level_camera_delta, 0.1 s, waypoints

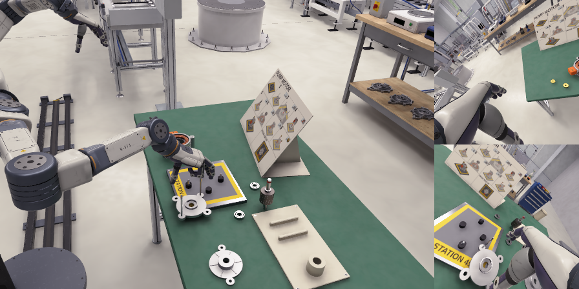R -49 713 865, 4 100 1, 96 -4 28, 96, tips 15 -12 123, 23 106 124, 6 106 125, -10 40 67, -21 39 60. L -467 489 1369, 0 100 0, -71 0 -70, 96, tips 15 12 123, 21 -106 124, 4 -106 125, -13 -107 122, -28 -104 102. Camera 1714, 2 56 83, 100 -4 0

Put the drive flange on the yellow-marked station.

R500505499500500500500t500500500i500500500m500500500r500500500l500500500 L500500500
